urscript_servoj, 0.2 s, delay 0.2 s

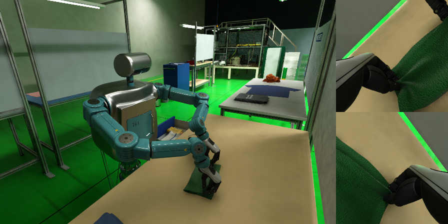R joints 83 14 -81 63 61 -69 36, 621 -71 830, -25 -7 -96, 93 25 -26, 0, tips 16 37 125, 22 50 126, 3 49 126. L joints 87 31 -96 102 44 -79 92, 545 124 831, -8 -2 -100, -97 -22 9, 1, tips 13 -36 126, 21 -52 126, 3 -52 126. Torso joints 253. Base. Camera 893 -675 1435, -58 74 -34, 79 61 -3
servoj([1.4525, 0.2422, -1.4126, 1.0943, 1.0595, -1.2018, 0.6215]) # right
rq_move(255) # right
set_thumb([0.016, 0.037, 0.125]) # right
set_index([0.022, 0.050, 0.126]) # right
set_middle([0.003, 0.049, 0.126]) # right
servoj([1.5267, 0.5420, -1.6787, 1.7796, 0.7707, -1.3818, 1.6013]) # left
rq_move(252) # left
set_thumb([0.013, -0.036, 0.126]) # left
set_index([0.021, -0.052, 0.126]) # left
set_middle([0.003, -0.052, 0.126]) # left
set_torso([0.253])
set_base([0.000, 0.000, 0.0000])

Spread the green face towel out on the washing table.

servoj([1.4523, 0.2432, -1.4124, 1.0951, 1.0591, -1.2021, 0.6215]) # right
rq_move(179) # right
set_thumb([0.015, 0.021, 0.125]) # right
set_index([0.021, 0.070, 0.127]) # right
set_middle([0.002, 0.070, 0.126]) # right
servoj([1.5268, 0.5424, -1.6787, 1.7799, 0.7717, -1.3829, 1.6007]) # left
rq_move(177) # left
set_thumb([0.015, -0.022, 0.124]) # left
set_index([0.021, -0.072, 0.126]) # left
set_middle([0.004, -0.072, 0.126]) # left
